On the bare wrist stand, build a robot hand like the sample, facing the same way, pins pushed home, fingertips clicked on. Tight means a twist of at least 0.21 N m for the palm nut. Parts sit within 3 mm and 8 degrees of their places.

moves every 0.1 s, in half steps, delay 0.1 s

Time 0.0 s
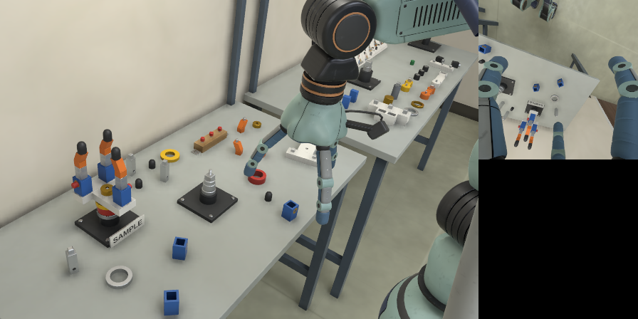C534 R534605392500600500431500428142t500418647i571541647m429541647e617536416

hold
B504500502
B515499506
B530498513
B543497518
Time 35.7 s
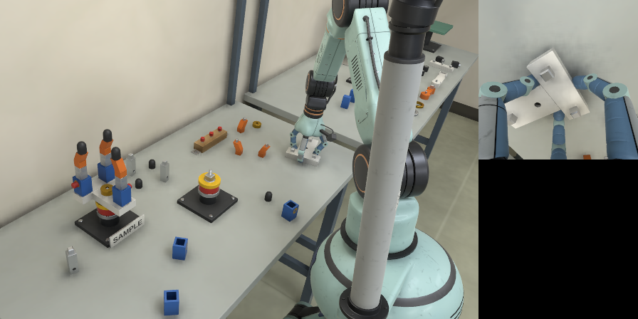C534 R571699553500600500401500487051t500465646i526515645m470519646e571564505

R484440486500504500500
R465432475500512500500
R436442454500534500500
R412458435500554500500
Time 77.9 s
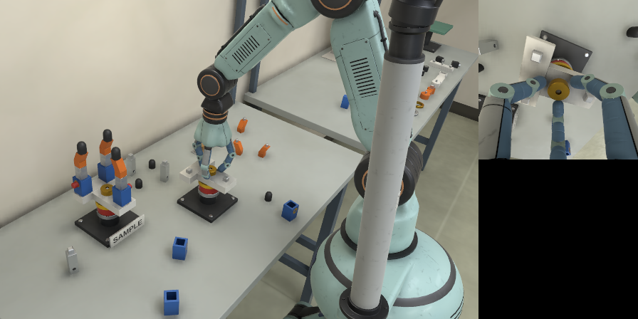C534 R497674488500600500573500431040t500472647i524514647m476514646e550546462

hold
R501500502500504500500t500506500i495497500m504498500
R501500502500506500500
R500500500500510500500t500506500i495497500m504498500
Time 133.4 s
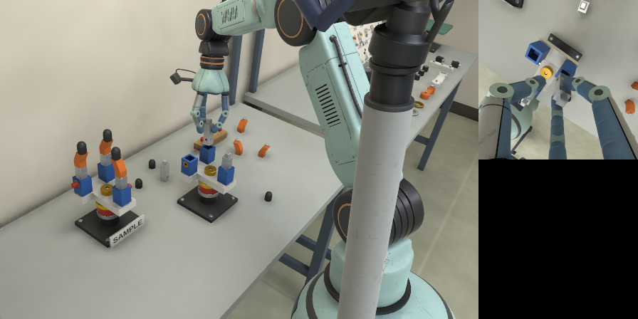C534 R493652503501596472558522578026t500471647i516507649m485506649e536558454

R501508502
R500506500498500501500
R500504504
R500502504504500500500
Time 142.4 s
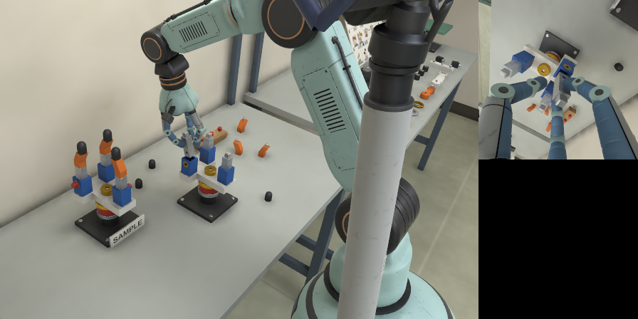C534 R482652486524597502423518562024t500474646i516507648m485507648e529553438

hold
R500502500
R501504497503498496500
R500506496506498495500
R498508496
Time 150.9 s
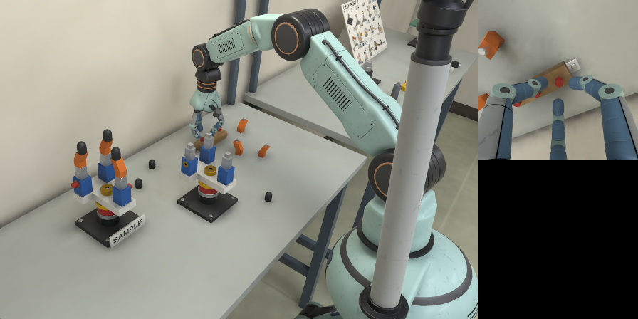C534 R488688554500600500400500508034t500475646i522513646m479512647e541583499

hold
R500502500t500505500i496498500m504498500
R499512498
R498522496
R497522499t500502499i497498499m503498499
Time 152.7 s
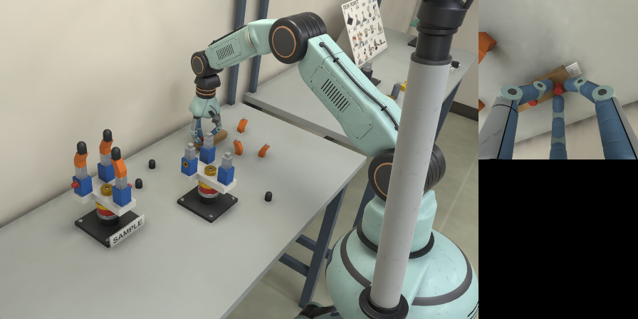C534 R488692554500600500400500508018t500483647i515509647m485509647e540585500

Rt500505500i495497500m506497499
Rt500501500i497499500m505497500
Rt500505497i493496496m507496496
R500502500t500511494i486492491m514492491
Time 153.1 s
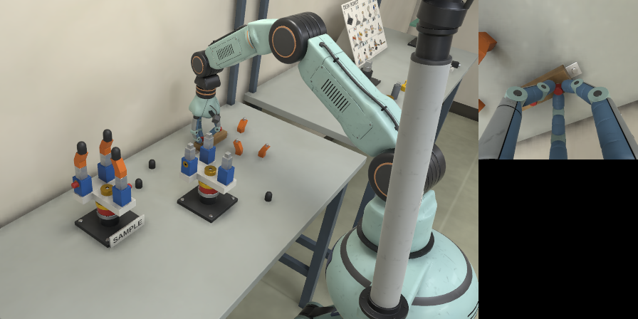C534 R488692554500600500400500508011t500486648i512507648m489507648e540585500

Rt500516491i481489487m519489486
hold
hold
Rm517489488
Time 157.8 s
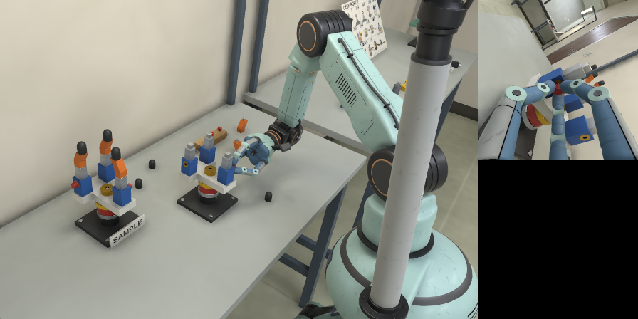C534 R512670488439501421431449552008t500487646i511506646m490505646e557586513

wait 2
Rt500511494i487492492m513491492
Rt500504499i495497498m504497498
Rt500499500i501501500m499501500
Rt500497500i503502500m497502500
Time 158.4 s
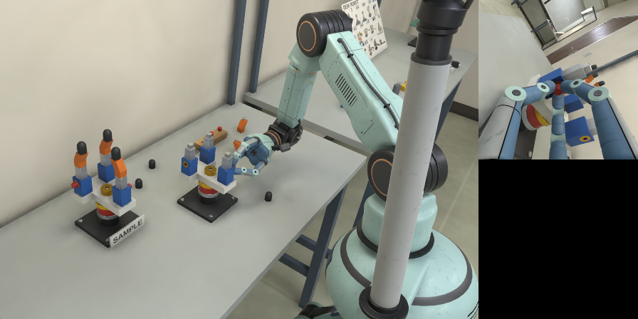C534 R512670487439501421431449552009t500487646i511506646m490505647e557586513

Rt500495499i504502499m496502499
Rt500494500i505503500m493504500
Rt500496500m494503500
Rm496502500
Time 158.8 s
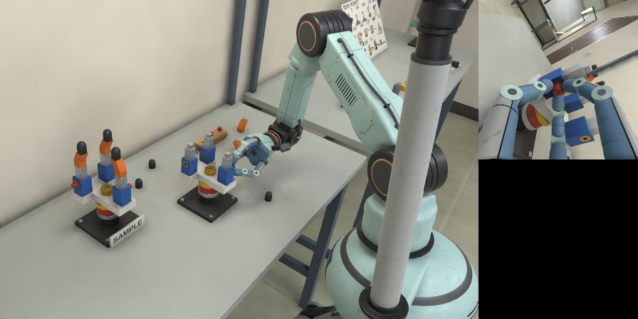C534 R512670487439501421431449552018t500482646i515508646m486508646e557586513

R501500502m499501500
R509502513504500498500
R518504522508502494500
R517514520512502492500
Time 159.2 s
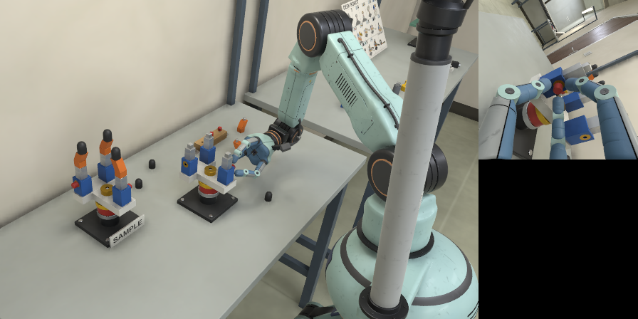C534 R513670488439502421431449552024t500480647i517510646m483510646e558585514

R511522512515500490500
R503520505512500489500
R500514500510500493500
R495506496
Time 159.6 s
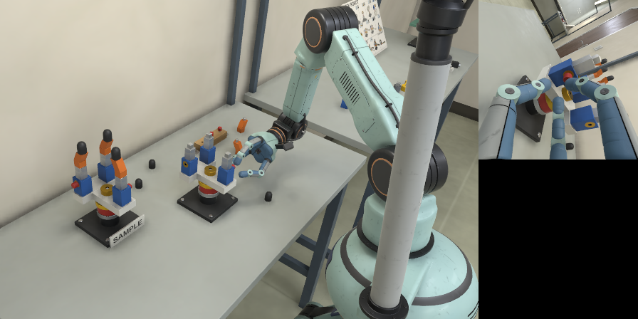C534 R515674492439514422428450548024t500480647i517510646m483510646e561583513

R494500492
R493498490
R493498490
hold
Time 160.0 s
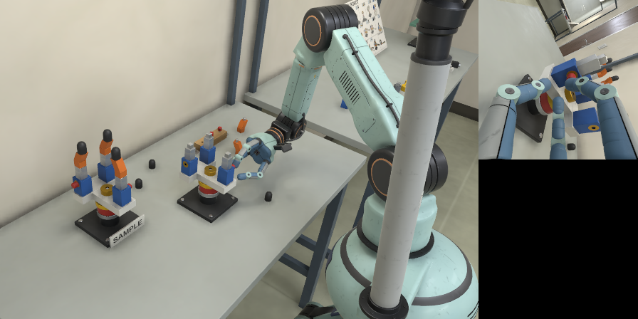C534 R514675490439516422427449546024t500480647i517510646m483510646e560582512

R499500498
hold
hold
hold
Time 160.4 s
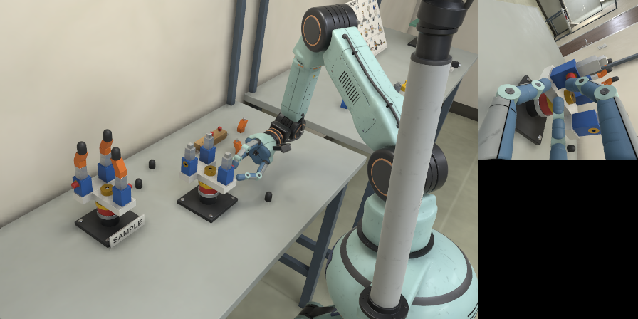C534 R514675489439516422427449547024t500480647i517510646m483510646e559582512

R502500517501498497500t500495500i506504501m496502500
R503500537503496496500
R494502557508490489500i505503500m496502500
R482504575515480481500i501501500
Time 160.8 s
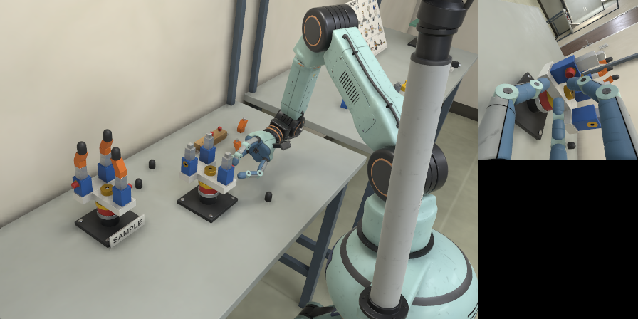C534 R514675493440518422426450545031t500476647i521512647m481511646e560582513

R471506592529468469500
R466508603544462459500
R463508607556464455500
R462508610566470457500
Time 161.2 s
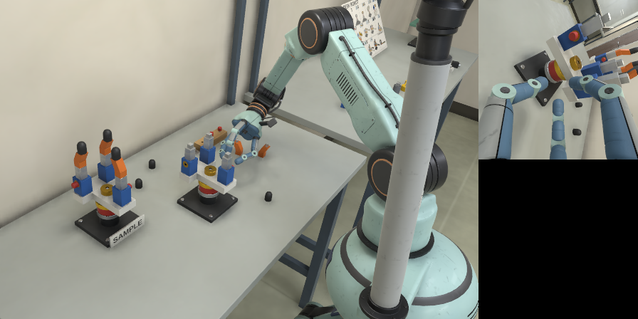C534 R509677512465545418410461518034t500475647i522513647m479512646e557584512

R462510610574480464500
R465510606577486471500
R467508601577492478500
R470508594574496486500
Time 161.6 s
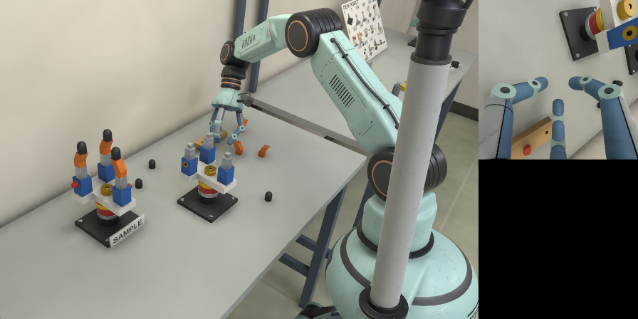C534 R502680537495586449402487487034t500475647i522513647m478512646e549584507

R473508586565498495500
R477510573552498500500
R483514558534500500500
R487518545516500501500
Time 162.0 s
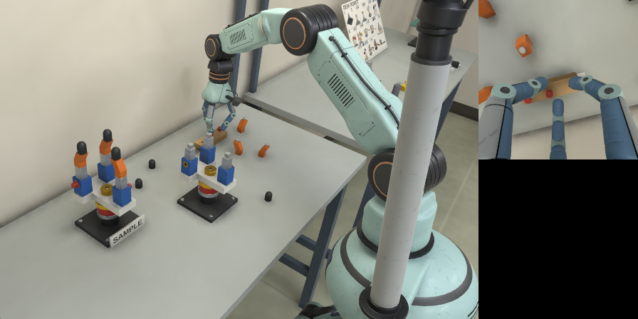C534 R496682557500600492402499482034t500475647i522513647m478512646e546581502

R492524524507500501500
R498526510
hold
R500506500
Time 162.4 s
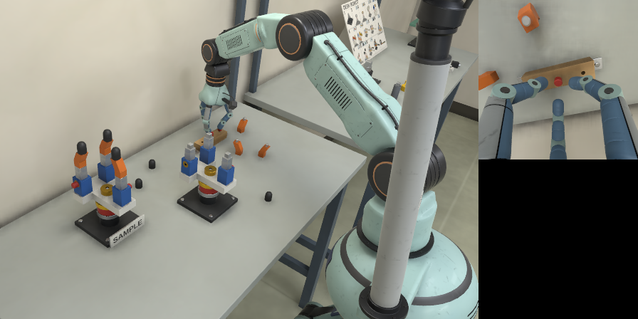C534 R494687563500600500402500483034t500475647i522513647m478512646e544585504

hold
hold
R500510500t500505500i495497500m504498500
R499520498
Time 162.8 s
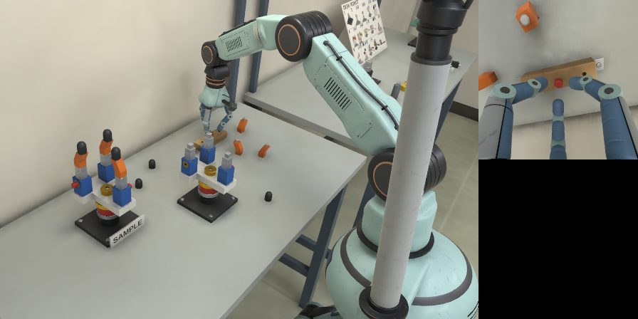C534 R494688563500600500402500483034t500475647i522513647m478512646e544585504

R499524498t500501500i499499500m501500500
R500518500t500505498i494496497m506496497
R500510500t500501500i499499500m501500500
Rt500506498i492495497m507496497
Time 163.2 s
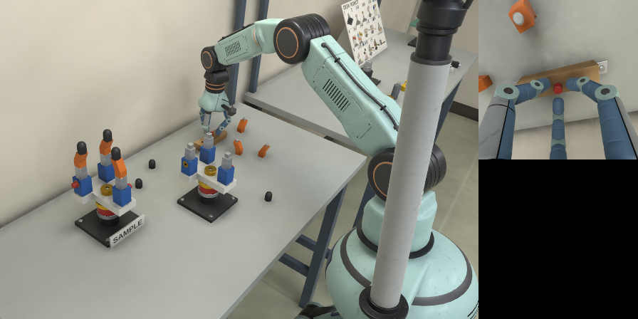C534 R494692563500600500402500483027t500478647i518511647m481511646e543587504

Rt500509496i488493494m511493495
Rt500499501i502501501m499500501
Rt500500502i500500503m499500503
Rt500500501i499500500m501500500
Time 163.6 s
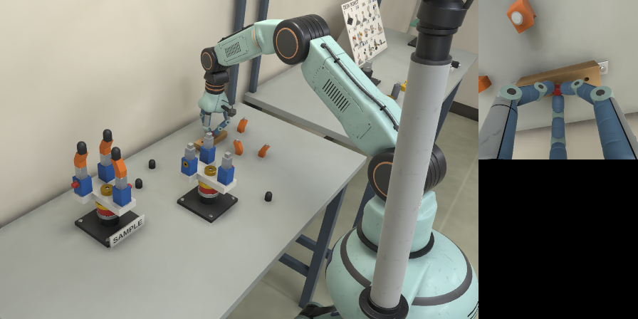C534 R494692563500600500402500483011t500485644i510506643m488507643e543588504

Rt500509496i488493494m511494494
Rt500515493i481489488m518490489
Rt500499500i502501501m498501501
Rt500504499i496498499m504498499
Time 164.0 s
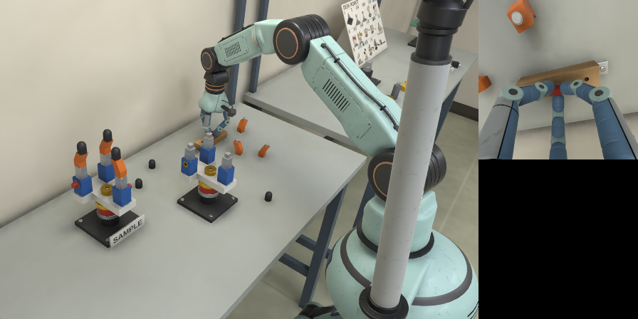C534 R494692563500600500402500483009t500486645i509505644m489506644e543588504

Rt500509496i489494494m511494495
Rt500513494i485491490m515491491
Rt500513494i485491490m515491491
hold
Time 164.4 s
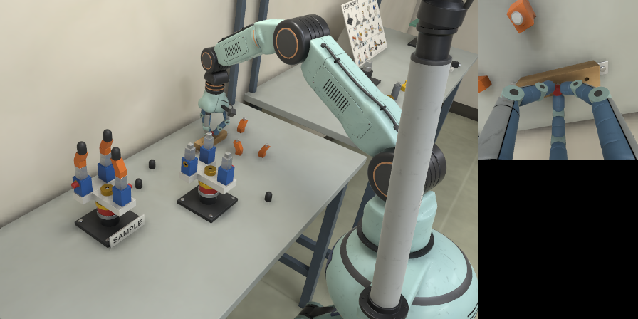C534 R494692563500600500402500483009t500486645i509506645m489506645e543588504

hold
R500480500
R500458500
R503434492
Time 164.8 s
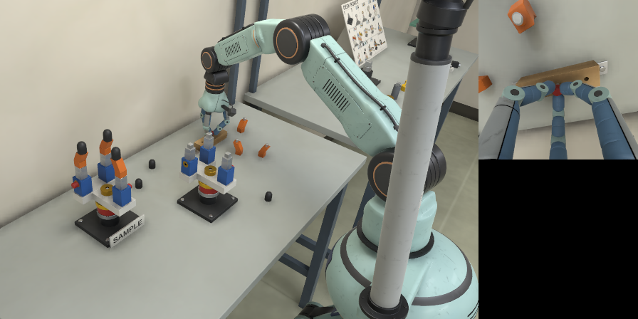C534 R494692563500600500402500483008t500487645i509506644m490506645e544587504

R504420482496500500500
R509428461472500499500
R515448443446500501500
R516474435428500508500
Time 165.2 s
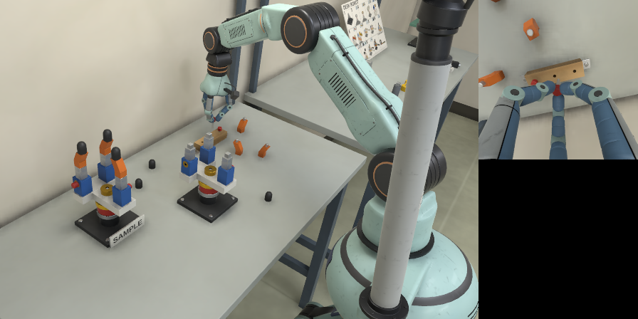C534 R495676558500600492402499483008t500487645i509506644m490506645e546580501

R515490438421500516500
R517500437420502528500
R519502436423506538500
R521504435427512547500
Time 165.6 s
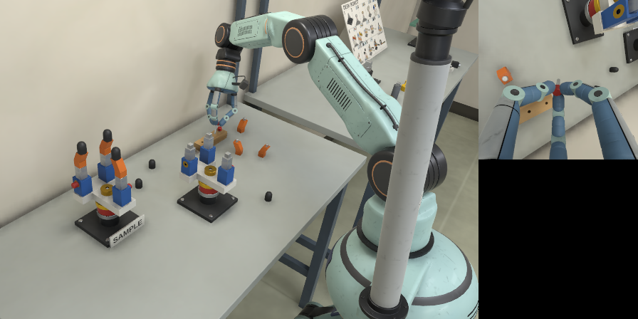C534 R499671543490581442403480489008t500487645i509506644m490506645e550590511

R521504435431516554500
R521504435440522563500
R521506435448528565500
R517504437461528554500
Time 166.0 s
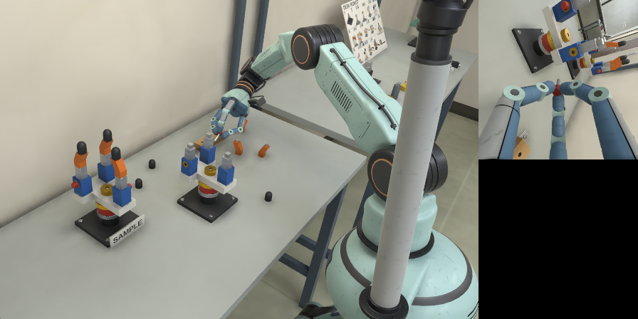C534 R502671530464541416415450513008t500487645i509506644m490506645e557596518

R511502443475522538500
R502502456488512520500
R493502470
R494500485
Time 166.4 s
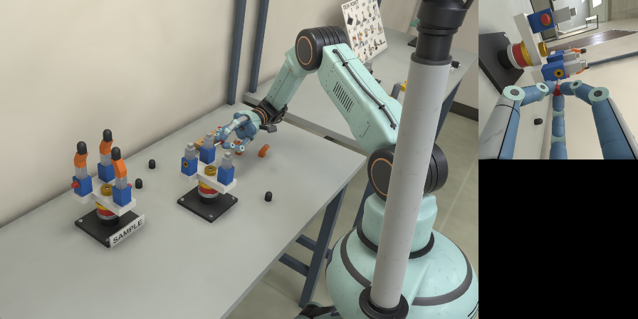C534 R504670516440503420442430542008t500487645i509506644m490506645e559597520

R497500495
Ri486491491
hold
hold
R499498498505500497500
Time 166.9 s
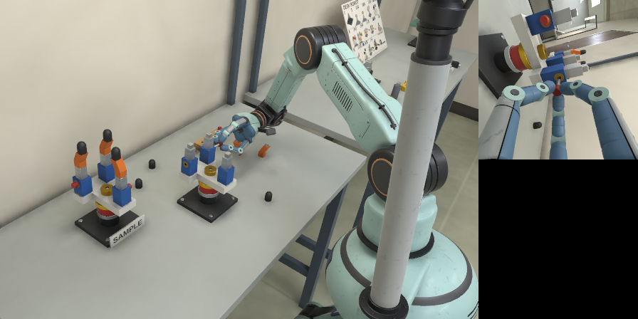C534 R503670514440502420442430542008t500487645i509506644m490506645e558596519

R495496496508500494500
R495496494
R494498492
R494500492
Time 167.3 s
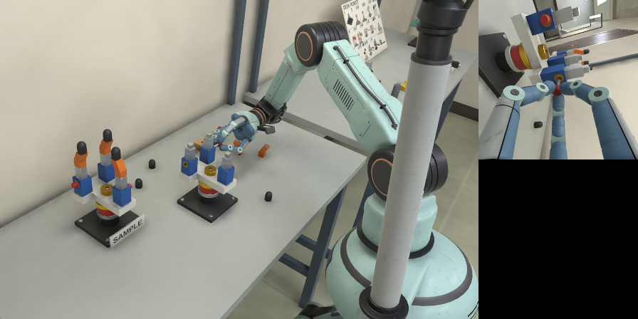C534 R502670513440507420440431539008t500487645i509506644m490506645e558593518

R494500492
R494500492
R494500492
R494500492
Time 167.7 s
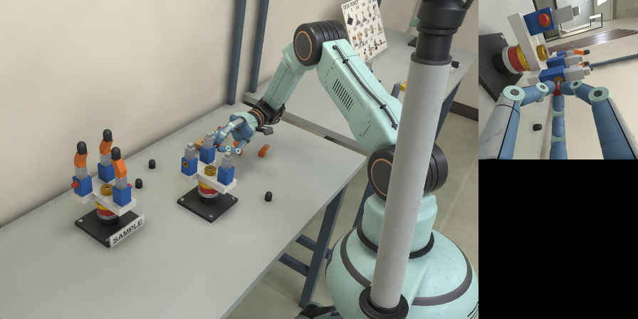C534 R501669511440507420440431539008t500487645i509506644m490506645e557593517

R493500490
R493500490
R494500492
R495500491
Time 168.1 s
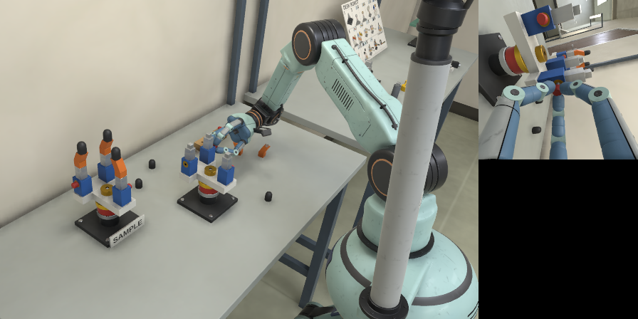C534 R499669509440507420440430539008t500487645i509506644m490506645e556592516

R495500491
hold
hold
Rt500513493i487491492m514490491
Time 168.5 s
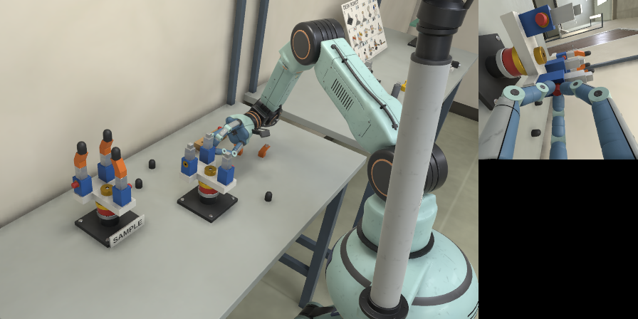C534 R498669508440507420440431539008t500487645i509506644m490506645e555592515

hold
Rt500510495i490493494m511492493
Rt500503498i496498498m504497498
Rt500499500i501501500m499501500
Rt500497500i503502500m497502500
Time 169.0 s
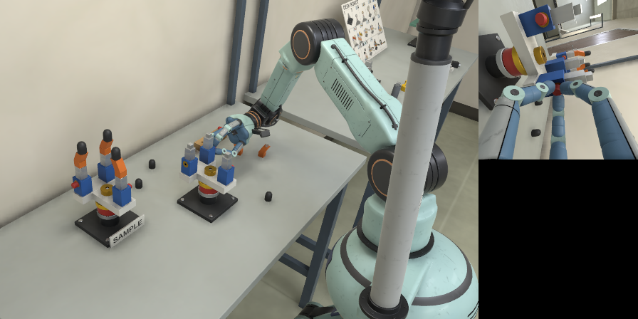C534 R498669508440507420440431539009t500486646i509506645m489506645e555592515

Rt500497500
hold
R501500502i502501500m498501500
R508502512t500498500i503502501m498501501
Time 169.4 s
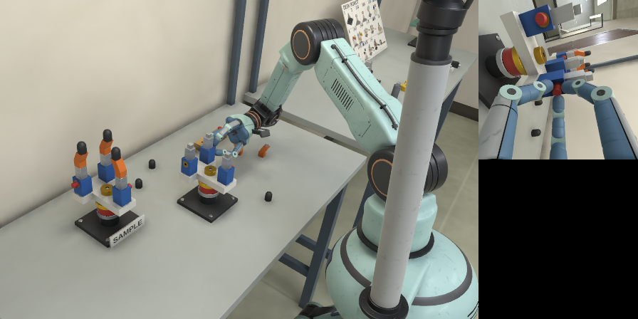C534 R498669508440507420440431539015t500483646i512507645m487508645e555592515

R514506522t500498501i504502502m497501502
R512518523m497501502
R504526516i503501501m498501501
R497524508
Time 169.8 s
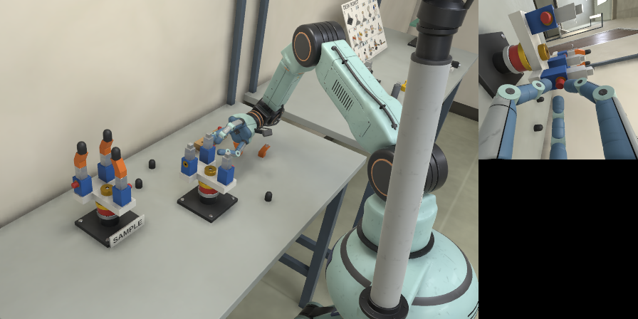C534 R501671511440507420440431539021t500481646i515509646m484509646e556594517

R495516503
R495508496502500499500
R494500492
R494498492
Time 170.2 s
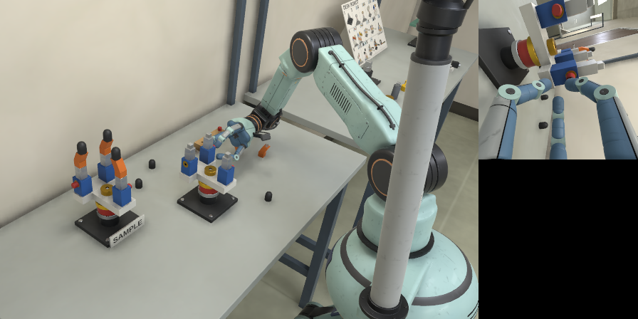C534 R500675512440507420440431539023t500480647i517510646m483510646e556598518

R495498491
hold
hold
hold
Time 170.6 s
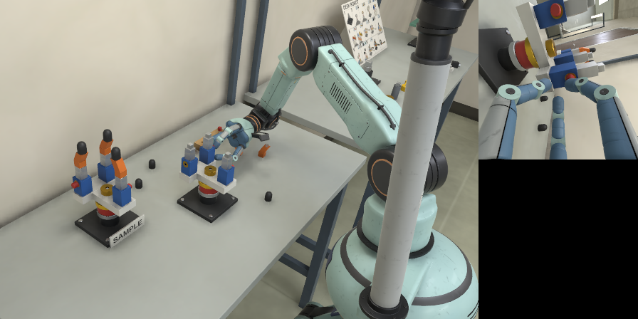C534 R499675511440507420439430539023t500480647i517510646m483510646e555597518

R508500516499498498500t500494500i506503501m495503500
R519502533499494489500i507504501
R525504543499484462500i505503500
R525506548496472437500
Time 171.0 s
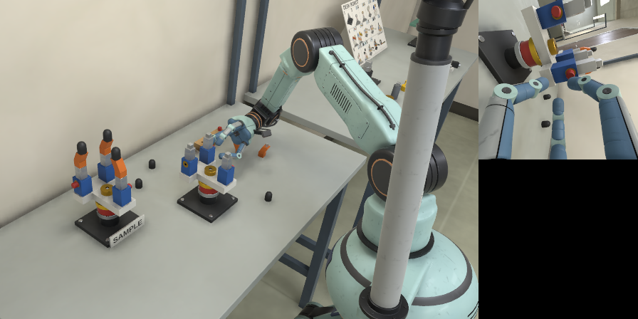C534 R501675514442509419436433538031t500476647i520512647m480511646e556598519

R519504544501470423500
R513504538508474419500i499500500
R511502535515478420500
R507502535523480423500
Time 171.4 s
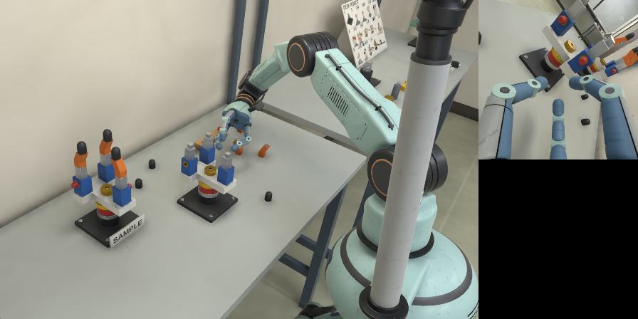C534 R507677524476537410403482519035t500475647i522513646m478513646e555601519

R502502535529482426500
R501504536535486428500
R498502535542490433500
R497502533547492439500
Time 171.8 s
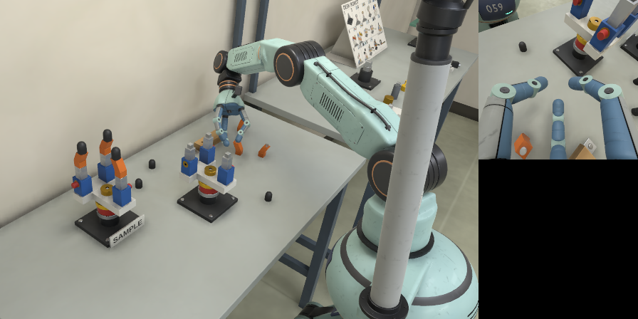C534 R509678533513560421406533510035t500475647i521513647m478513647e547607516

R495502534553494446500
R492504533557496453500
R490502532560498460500
R490502532566498466500
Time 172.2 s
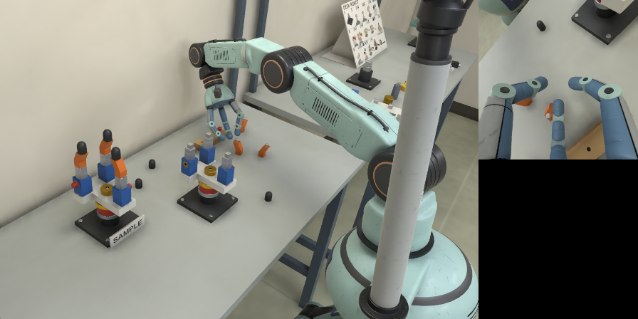C534 R508679541541576450424559527035t500475647i521513647m478513647e539609511

R492502531568498474500
R490502532568500483500
R490504532568500492500
R490504532568498496500
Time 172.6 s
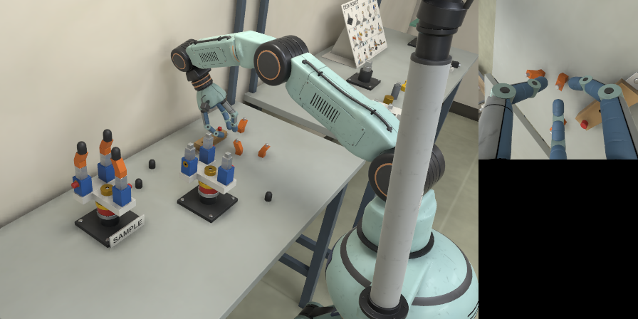C534 R507680550554583489434550556035t500475647i521513647m478513646e534601502

R490502532567496503500
R490504532565496513500
R492504531562496520500
R492504533558494524500
